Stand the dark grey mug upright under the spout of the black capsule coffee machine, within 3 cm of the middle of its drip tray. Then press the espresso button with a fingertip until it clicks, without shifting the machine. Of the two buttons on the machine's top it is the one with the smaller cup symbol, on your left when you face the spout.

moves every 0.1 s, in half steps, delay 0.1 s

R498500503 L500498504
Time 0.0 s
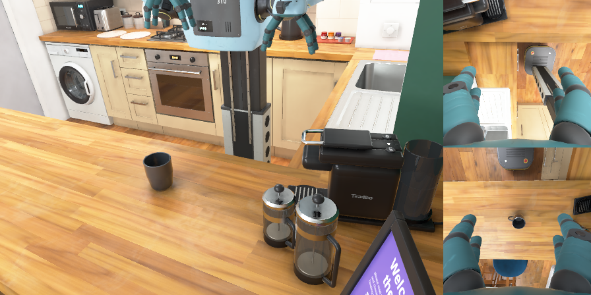C531 R460548503500600500589500454112t519434631i519566631m481566631r481434631e414507563 L542566484500600500411500545112t519566631i519434631m481434631r481566631e605521527

L497508501500506507500
L496520495500514516500
R500498504 L490534489501522526500
L485544486499528532500e523564500
L477554484497532540500e520540517
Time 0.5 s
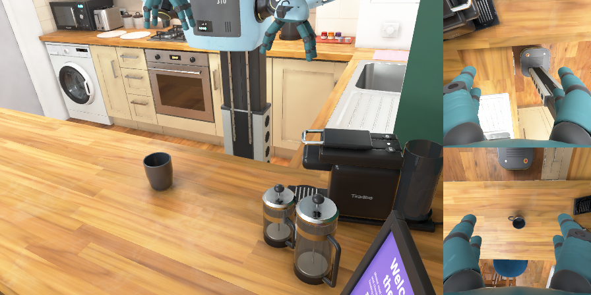C531 R460548503500600500589500454112t519434631i519566631m481566631r481434631e414507563 L541570483489599502416490553112t519566631i519434631m481434631r481566631e607528526

L467562480493534547500e515518525
L454570475490532555500
L441578469485528561500
L427586466483520564500
L417592464481510563500
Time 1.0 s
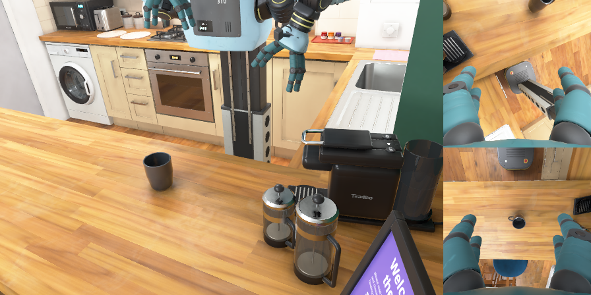C531 R460548504500600500589500454112t519434631i519566631m481566631r481434631e414507563 L531585477453588504440465572112t519566631i519434631m481434631r481566631e610534529

L405594464479502558500
L397596466478494552500
L388594473477488547500
L385594478476484544500
L383592486473484537500
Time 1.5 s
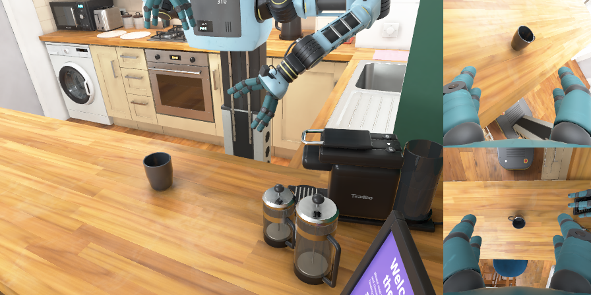C531 R461548503500600500589500454112t519434631i519566631m481566631r481434631e414507563 L508605469422562493457455578112t519566631i519434631m481434631r481566631e608547521

L381594492467486532500
L391588500462488524500
L402576509461492519500e437572450
L414568519457496514500e431548447
L420572529446502508500e428554457
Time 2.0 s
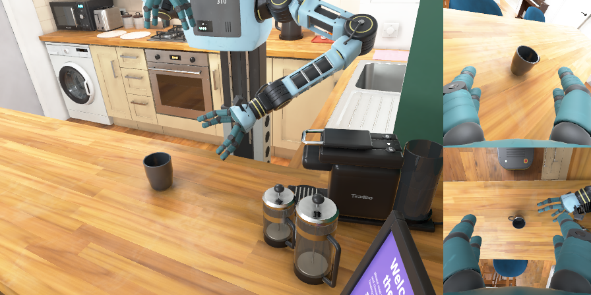C531 R460548503500600500589500454112t519434631i519566631m481566631r481434631e414507563 L484624467412540475460466585112t519566631i519434631m481434631r481566631e597568510

L428574534442504503500
L442566538448506501500
L462548533461506500500
L481526524
hold
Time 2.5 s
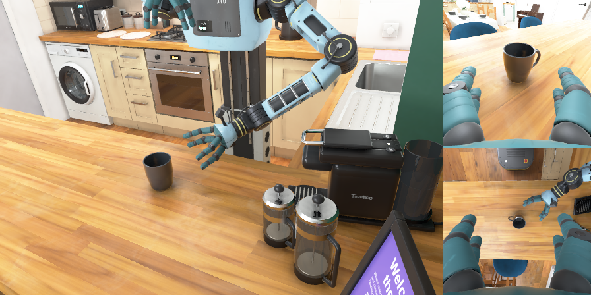C531 R460548503500600500589500454112t519434631i519566631m481566631r481434631e414507563 L471637473410527466464498593112t519566631i519434631m481434631r481566631e584580504

L499500506497500501500
hold
hold
hold
L476510493t500495500i500505500m500505500r500495500
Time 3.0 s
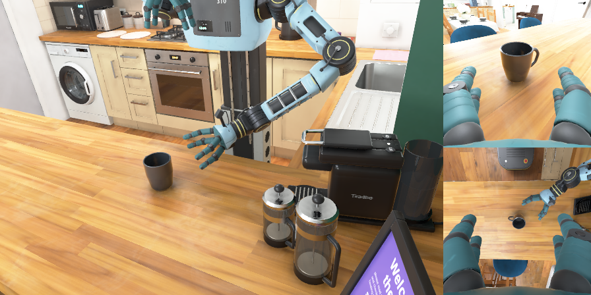C531 R460548503500600500589500454112t519434631i519566631m481566631r481434631e414507563 L470638474410526466465500594112t519566631i519434631m481434631r481566631e583581504

L454520484
L434526477t500495500i500505500m500505500r500495500
L427526475t500496501i500507502m500507502r500493502
L425522474t500485503i500523504m500523504r500477504
L431518475t500500499i500500499m500500499r500500499
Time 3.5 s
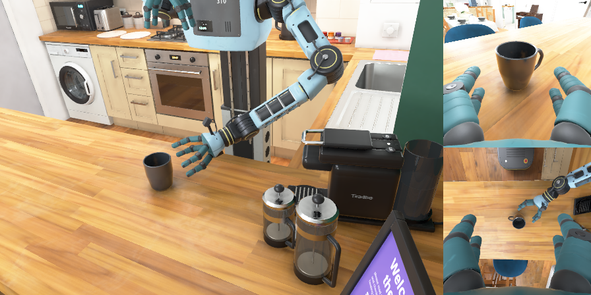C531 R460548503500600500589500454112t519434631i519566631m481566631r481434631e414507563 L459643470409525466465500594102t519559632i519441632m481441632r481559632e574587502

L442514479t500503499i500496498m500496498r500504498
L455508485i500489497m500489497r500511497
L463504487
L468502490
L478502494
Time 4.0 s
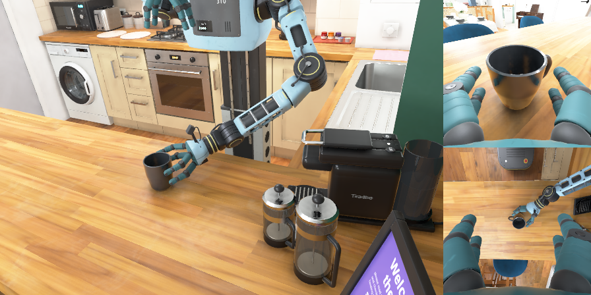C531 R460548503500600500589500454112t519434631i519566631m481566631r481434631e414507563 L448645466409525466465500594103t519560631i519441631m481441631r481559631e561591501

hold
hold
hold
hold
hold
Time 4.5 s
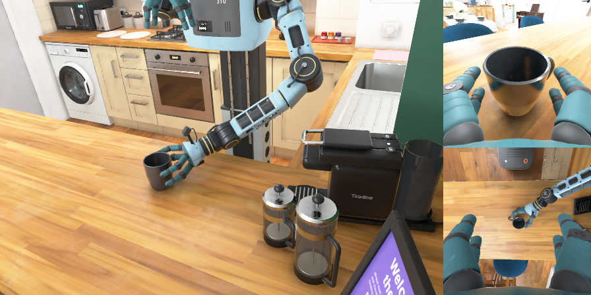C531 R460548503500600500589500454112t519434631i519566631m481566631r481434631e414507563 L446646465410526466465500594103t519560631i519440631m481440631r481560631e559591501

hold
L500498504
hold
hold
hold
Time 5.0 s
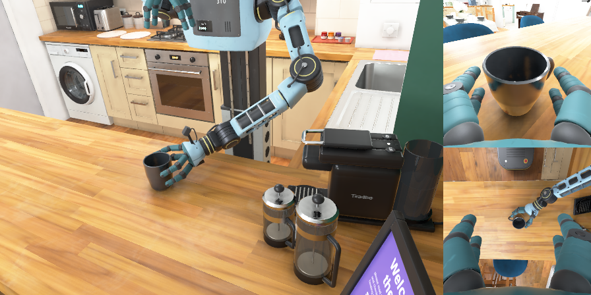C531 R460548503500600500589500454112t519434631i519566631m481566631r481434631e414507563 L446646465410526466465500594104t519560631i519440631m481440631r481560631e559591501

Lt500489500i500512500m500512500r500488500
hold
Lt500489500i500511500m500511500r500489500
L500498504t500490500i500511500m500511500r500489500
Lt500489500i500511500m500511500r500489500
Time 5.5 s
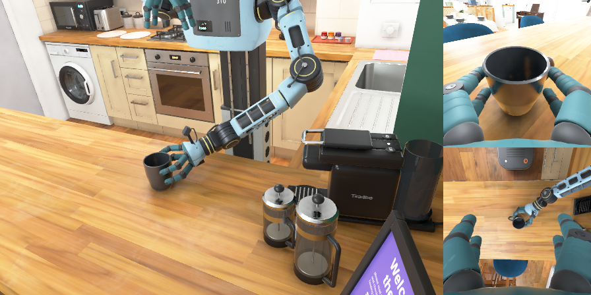C531 R460548503500600500589500454112t519434631i519566631m481566631r481434631e414507563 L446646465410526466465500594081t519549631i519451631m481451631r481549631e559592501

Lt500498500i500506500m500506500r500495500
Lt500492500i500517500m500513500r500487500
Lt500485499i500528498m500524498r500477498
Lt500483499i500529497m500525497r500476497
hold
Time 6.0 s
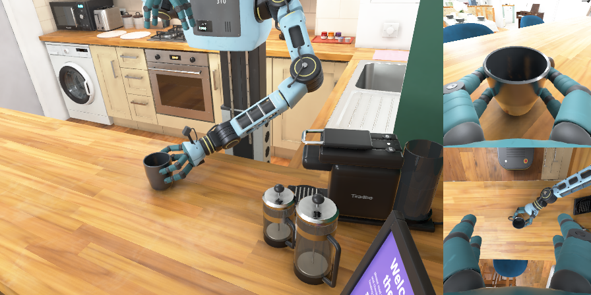C531 R460548503500600500589500454112t519434631i519566631m481566631r481434631e414507563 L446646465410526466465500594074t519545631i519454631m481457632r481542632e559592501

L503488502m500524497
L511472502500498500500
L526456495500492500500e534478490
L547448491499484502500e548468489
L569456486499474502500
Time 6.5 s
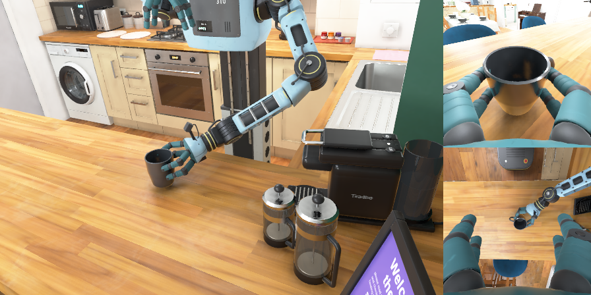C531 R460548503500600500589500454112t519434631i519566631m481566631r481434631e414507563 L449642464411526463462500593074t519544631i519454631m481457632r481542631e562590500

L582470484500466500500
L588484481500460500500
L588492481500458500500
L590494479499456502500
L590494479499456502500
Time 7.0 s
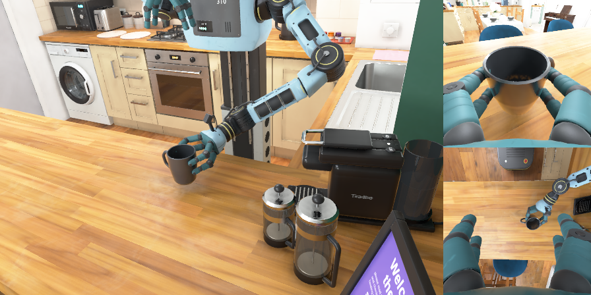C531 R460548503500600500589500454112t519434631i519566631m481566631r481434631e414507563 L467637459424526441439500579074t519544631i519454631m481457632r481542631e574584500

L590494479499456502500
L590494479498456499500
L592496478498456499500
L592498478500456500500
L591500477499456502500
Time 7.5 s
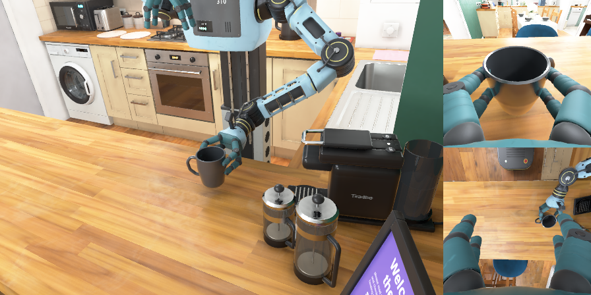C531 R460548503500600500589500454112t519434631i519566631m481566631r481434631e414507563 L488636453447527420417500555074t519544631i519454631m481457632r481542631e582583504

L591500477497456501500
L592502478497456501500
L593502477497456501500
L590504479499456502500
L582504479499460502500
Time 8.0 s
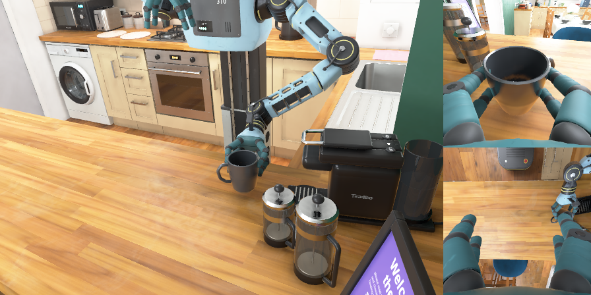C531 R460548503500600500589500454112t519434631i519566631m481566631r481434631e414507563 L509637447475526407403500526074t519544631i519454631m481457632r481542631e586582507

L563504484498468499500
L537500492498482499500
hold
hold
hold
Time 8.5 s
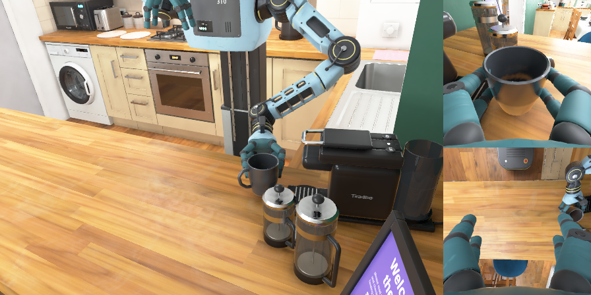C531 R460548503500600500589500454112t519434631i519566631m481566631r481434631e414507563 L519638444491526404400500509074t519544631i519454631m481457632r481542631e587582508

hold
hold
L525500497
L553502490
L575502484
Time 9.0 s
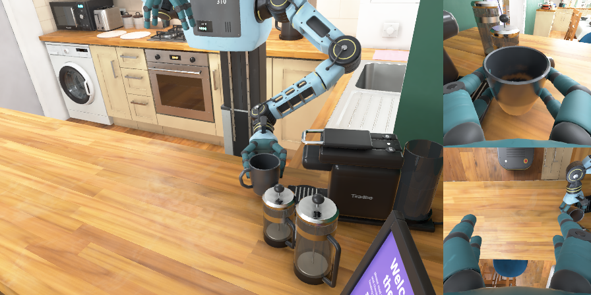C531 R460548503500600500589500454112t519434631i519566631m481566631r481434631e414507563 L522639444491526404400500509074t519544631i519454631m481457632r481542631e588582508

L583498482
L583496482
L580496483
L567498486
L553498490
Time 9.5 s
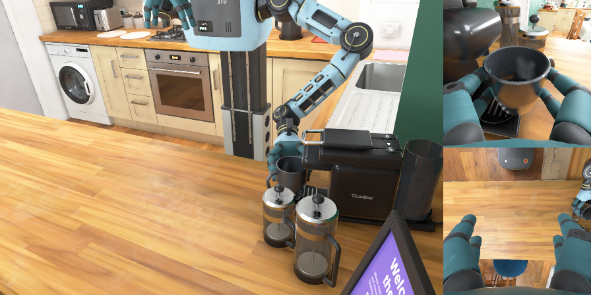C531 R461548503500600500589500454112t519434631i519566631m481566631r481434631e414507563 L539639439491526404400500509074t519544631i519454631m481457632r481542631e596574511

L539496493
L530496497
L517496499
hold
L501498503
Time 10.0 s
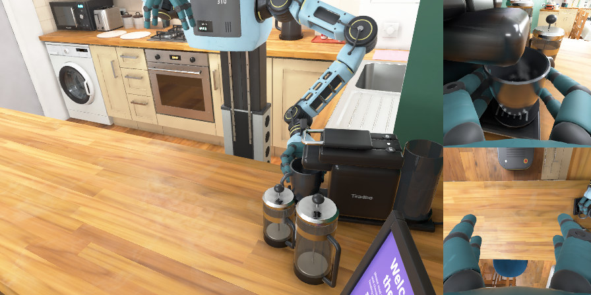C531 R460548503500600500589500454112t519434631i519566631m481566631r481434631e414507563 L547639437491526404400500509074t519544631i519454631m481457632r481542631e600570513

L498500503
hold
hold
L500500504t500488500i500521499m500518499r500483499
Lt500496500i500507500m500506500r500494500
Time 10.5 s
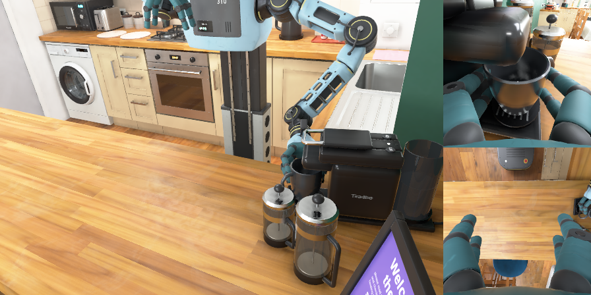C531 R460548503500600500589500454112t519434631i519566631m481566631r481434631e414507563 L547639437491526404400500509074t519544631i519454631m481457632r481542631e600570513

Lt500501500i500499500m500499500r500501500
Lt500503500i500497500m500497500r500503500
Lt500505500i500495500m500495500r500505500
Lt500513500i500487500m500486500r500515500
L499498502t500511500i500490500m500488500r500513500
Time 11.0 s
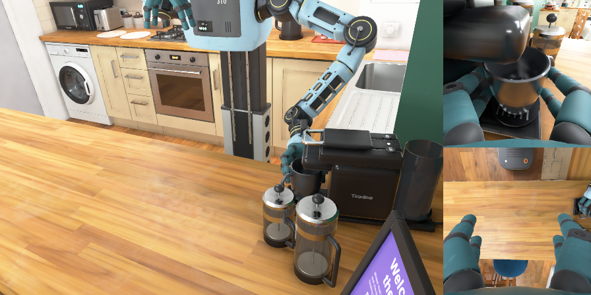C531 R460548503500600500589500454112t519434631i519566631m481566631r481434631e414507563 L547639437491526404400500509082t519549631i519450631m481453632r481545632e600570513

Lt500506500i500494500
L501496505m500497499
L504494524i500495498
L509492547
L514484574i500494498m500498499
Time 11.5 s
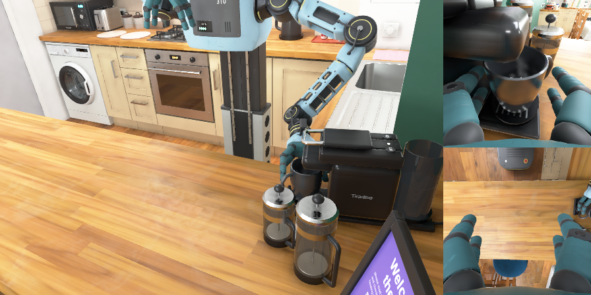C531 R460548503500600500589500454112t519434631i519566631m481566631r481434631e414507563 L547639439491526404400500509095t519557631i519445632m481444631r481557632e600570513

L522472592500502500500m500499500
L533456597503508499500i500495499
L545442588504514500500i500495499
L554432565510520499500i500498499
L558426544513524498500i500501500e532366563
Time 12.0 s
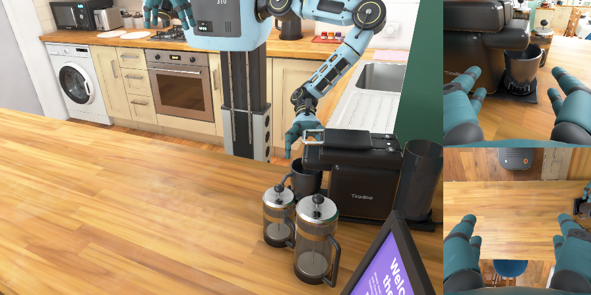C531 R460548503500600500589500454112t519434631i519566631m481566631r481434631e414507563 L554631457486529405401500514100t519557631i519440630m481442631r481557632e607558519

L558426521516526496500i500503501e521364573
L558428504519524495500
L559432491521518492500
L557436483524512491500
L554440476527506490500
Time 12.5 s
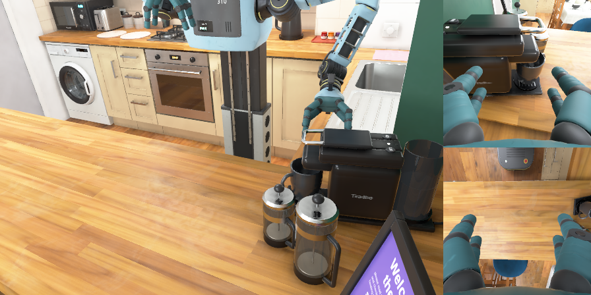C531 R460548503500600500589500454112t519434631i519566631m481566631r481434631e414507563 L566616460472542414405500530098t519557631i519443631m481443631r481557632e611530534

L552444471529502490500
L552448464531496491500
L552448459534494490500
L554450453536490491500
L554450449537486489500
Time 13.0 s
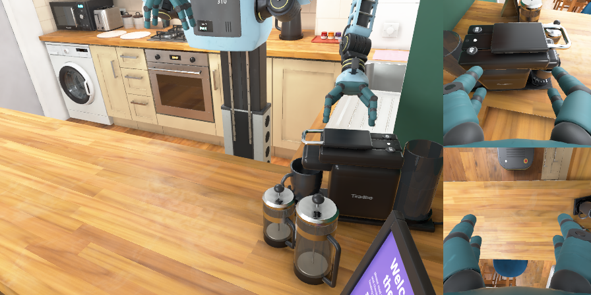C531 R460548503500600500589500454112t519434631i519566631m481566631r481434631e414507563 L578606452477563426405500530098t519557631i519443631m481443631r481557632e606515542

L555454444537484492500
L551456442535482493500
L548462443534484495500
L544468447528486496500
L529478466518490497500
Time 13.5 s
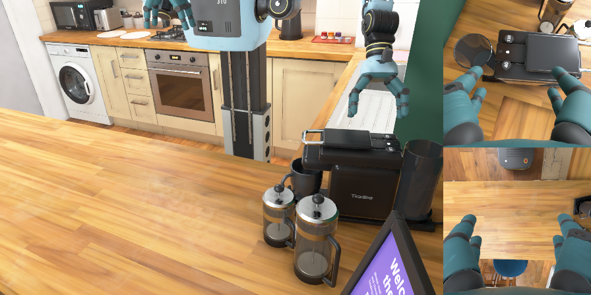C531 R460548503500600500589500454112t519434631i519566631m481566631r481434631e414507563 L590597439488582444402499518098t519557631i519443631m481443631r481557632e598507534

L514488485
hold
hold
hold
L500498504
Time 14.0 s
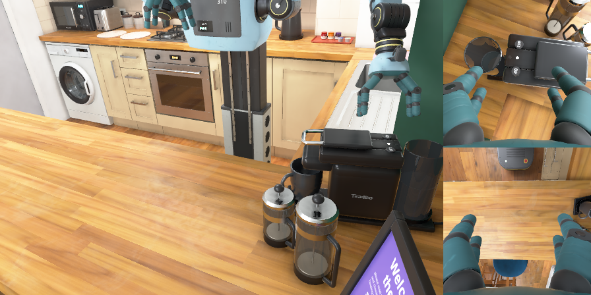C531 R460548503500600500589500454112t519434631i519566631m481566631r481434631e414507563 L593595436491585449401499515098t519557631i519443631m481443631r481557632e596507529

hold
Lt500495502i500502501m500503501r500498501
Lt500472507i500515505m500513505r500489505
Lt500449506i500532508m500530509r500468508
Lt500431495i500540507m500540508r500457507
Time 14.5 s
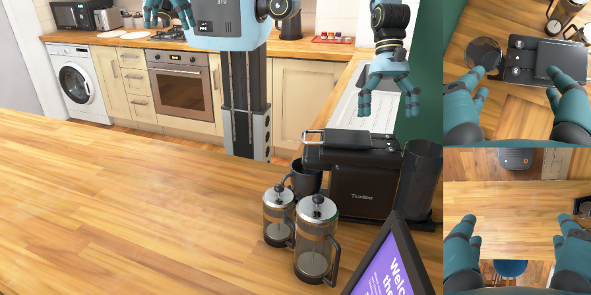C531 R461548503500600500589500454112t519434631i519566631m481566631r481434631e414507563 L593595436491585449401499515077t519543636i519449634m481448634r481553634e596507529

Lt500432480i500533504m500534504r500467504
Li500522501m500521501r500480501
Lt500478487m500508500
Lt499490494i500511499m500502500
Lt497497497i500520494m500505495r500497495
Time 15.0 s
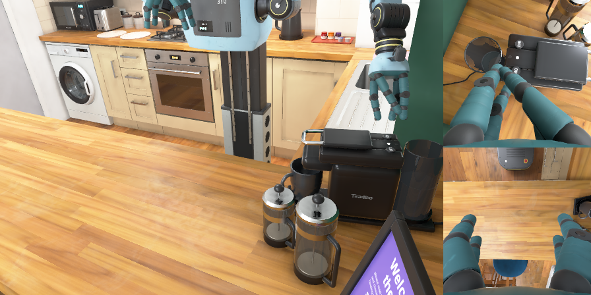C531 R460548503500600500589500454112t519434631i519566631m481566631r481434631e414507563 L593595436491585448401499515000t519481630i519471641m481484640r481515640e596507529

Lt489507500i500517483m500504484r500493484
Lt487513501i500515470m500503470r500497471
Lt488514501i500510471m500499472r500501469
Li500509475
Lt495508501i500501487m500497491r500504488
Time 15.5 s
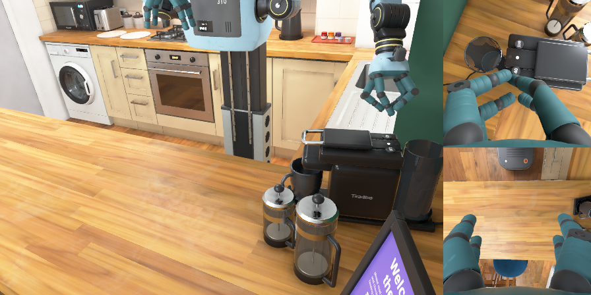C531 R460548503500600500589500454112t519434631i519566631m481566631r481434631e414507563 L593595436491585448401499515000t505495631i519486616m481489614r481510613e596507529

Li500499494m500497497
Lt497502500i500499497m500499497
L499508495i500500498m500500496
L498524480
L496538472t500499500i500501499
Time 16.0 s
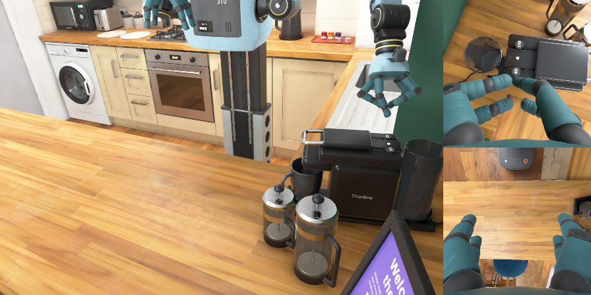C531 R460548503500600500589500454112t519434631i519566631m481566631r481434631e414507563 L593596435491585449401499515000t502500632i519486606m481487607r481513606e596507529

L496546476
L497542486
L498532496
L499522502
L500518504
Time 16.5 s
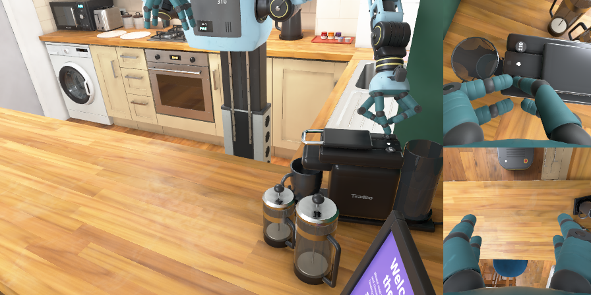C531 R461548503500600500589500454112t519434631i519566631m481566631r481434631e414507563 L592605430491585449401499515000t502500632i519487606m481488605r481513606e596513522

L500514504
L498510503
Lt499500500
hold
hold
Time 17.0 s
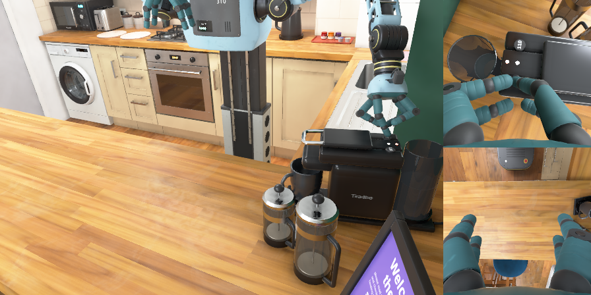C531 R460548504500600500589500454112t519434631i519566631m481566631r481434631e414507563 L592606431491585448401499515000t502497631i519487606m481488605r481513606e597514521

Lt499503501
L502496504
L502474504t498504501
L500446507t498504501
L495422516
